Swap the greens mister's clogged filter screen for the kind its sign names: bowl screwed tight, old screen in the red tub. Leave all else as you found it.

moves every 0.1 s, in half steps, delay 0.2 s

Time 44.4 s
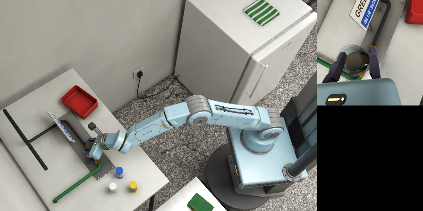C562 R439872407424561523530500596053e550810414

R489494492500452500500
R490494490500456500500
R491492491500458500500
R492492489500460500500
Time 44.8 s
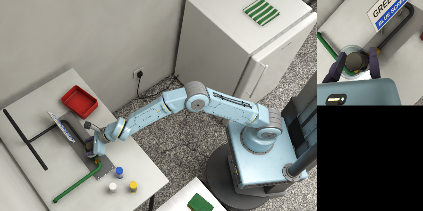C562 R437872405421562494492500600053e549811430

R492490489500458500500
R493490487499458502500
R494488485497456501500
R492486485496450503500
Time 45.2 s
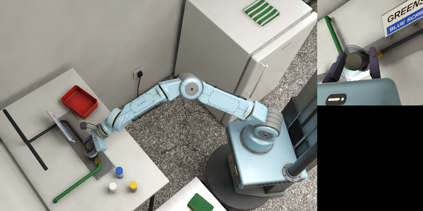C562 R435872403428563471462499592053e545825449

R494486485496452503500
R498486487496462503500
R498486492496476503500
R500486496
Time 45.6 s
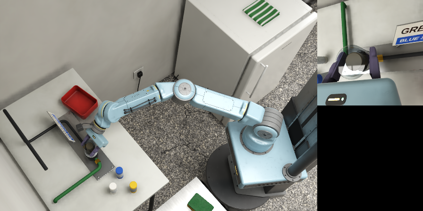C562 R434872400444563446430499571053e540846449

hold
hold
R500490500497502501514
R499492502
